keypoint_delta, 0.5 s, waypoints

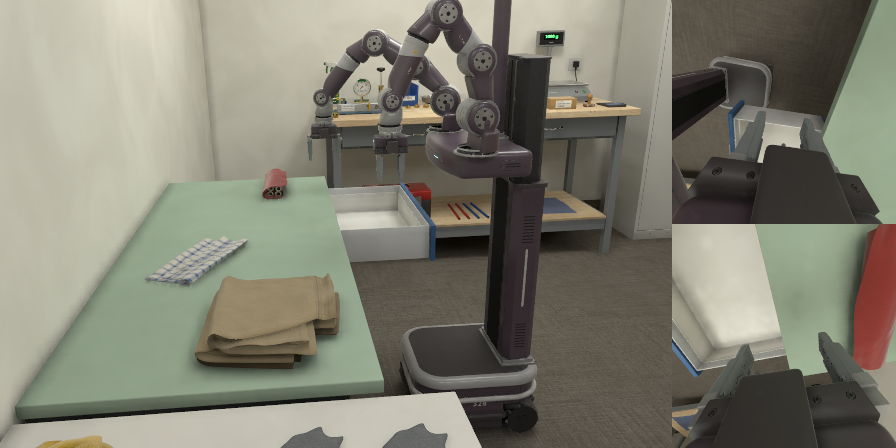R -57 487 2224, -1 100 0, -100 -1 -7, 94. L 150 440 1715, 1 100 -1, -100 1 -6, 51. Base. Camera 759, -1 32 95, 100 2 0

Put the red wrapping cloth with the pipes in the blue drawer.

R499500500 L499500500 B610493499
